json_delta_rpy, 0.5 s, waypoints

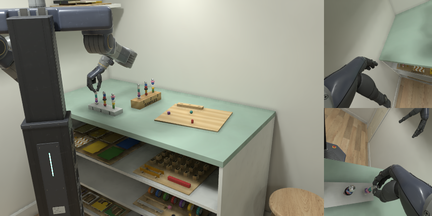R 575 -152 122, 0 0 -100, -25 97 0, 6, tips 15 36 124, 25 57 126, 6 57 125, -10 40 62, -21 39 55. L 496 183 245, 0 0 -100, -100 0 0, 96, tips 15 12 123, 21 -106 124, 4 -106 125, -13 -107 122, -28 -104 102. Base. Camera -1255 -245 683, 92 -15 -36, -17 -98 -2

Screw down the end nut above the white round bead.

{"right": {"position": {"x": -1.3, "y": -0.1, "z": -0.2}, "rotation": {"roll": 0.2, "pitch": -0.2, "yaw": -54.7}, "grip": 0.00, "thumb": {"thumb_x": 1.1, "thumb_y": 11.1, "thumb_z": -3.5}, "index": {"index_x": -1.5, "index_y": -5.1, "index_z": -1.6}, "middle": {"middle_x": -0.4, "middle_y": -5.5, "middle_z": -2.1}, "ring": {"ring_x": 0.1, "ring_y": 0.9, "ring_z": -4.1}, "little": {"little_x": -0.1, "little_y": 0.5, "little_z": -3.0}}, "left": {"position": {"x": -0.6, "y": -0.9, "z": 0.4}}, "base": {"forward": 0.1, "left": 0.0, "turn_left": 0.0}}
